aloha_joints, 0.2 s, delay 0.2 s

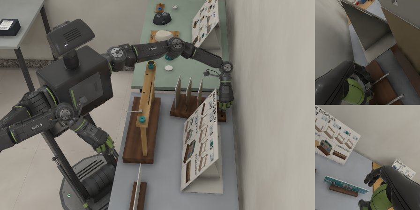R joints 121 59 -94 131 86 -68 50, 401 -139 338, 8 4 -100, 88 46 9, 40, tips 15 19 124, 23 75 125, 6 74 125, -10 40 66, -22 40 59. L joints 70 74 -102 41 151 -66 -100, 408 612 39, 1 1 -100, -69 72 0, 15, tips 15 -33 124, 24 -62 125, 6 -63 124, -10 -40 65, -21 -39 58. Torso joints 392. Base. Camera 1260 -589 1508, -53 47 -71, 68 73 -4
[1.220, 1.291, -1.775, 0.723, 2.640, -1.148, -1.748, 0.16, 0.015, -0.033, 0.124, 0.024, -0.062, 0.125, 0.006, -0.063, 0.124, -0.010, -0.040, 0.065, -0.021, -0.039, 0.058, 2.106, 1.030, -1.637, 2.282, 1.493, -1.179, 0.872, 0.42, 0.015, 0.019, 0.124, 0.023, 0.075, 0.125, 0.006, 0.074, 0.125, -0.010, 0.040, 0.066, -0.022, 0.040, 0.059, 0.392, 0.000, 0.000, 0.000]

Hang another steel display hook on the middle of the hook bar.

[1.231, 1.301, -1.774, 0.737, 2.629, -1.148, -1.738, 0.00, 0.016, -0.041, 0.121, 0.023, -0.057, 0.124, 0.006, -0.058, 0.123, -0.010, -0.040, 0.061, -0.021, -0.040, 0.055, 2.105, 1.031, -1.637, 2.282, 1.493, -1.179, 0.871, 0.42, 0.015, 0.019, 0.124, 0.023, 0.075, 0.125, 0.006, 0.075, 0.125, -0.010, 0.041, 0.065, -0.021, 0.040, 0.059, 0.392, 0.000, 0.000, 0.000]
